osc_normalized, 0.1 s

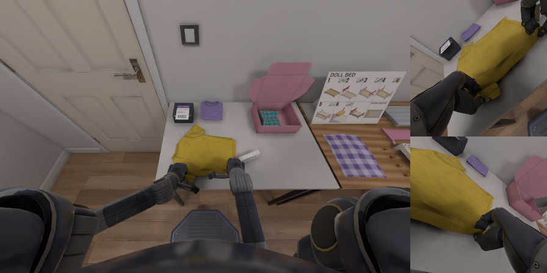R 357 -123 794, 2 0 -100, 99 -15 2, 0, tips 16 44 122, 23 57 124, 7 55 123, -10 41 57, -22 41 52. L 329 106 795, 0 -1 -100, -99 15 0, 0, tips 16 -43 122, 21 -59 125, 4 -57 124, -13 -54 122, -28 -57 109. Base. Head 0 56. Camera 108 0 1486, 55 0 -83, 0 -100 0

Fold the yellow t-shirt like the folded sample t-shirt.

[-0.003, -0.001, 0.001, 0.000, 0.000, 0.000, 1.00, 0.000, 0.000, 0.000, 0.000, -0.006, 0.001, 0.000, 0.000, 0.000, 0.000, 0.000, 0.000, 0.000, 0.000, 0.000, -0.002, 0.001, 0.009, 0.000, 0.000, 0.000, 1.00, 0.001, -0.007, -0.005, 0.001, 0.010, -0.002, 0.000, 0.000, 0.000, 0.000, 0.000, 0.000, 0.000, 0.000, 0.000, 0.000, 0.000, 0.000, 0.000, 0.000]
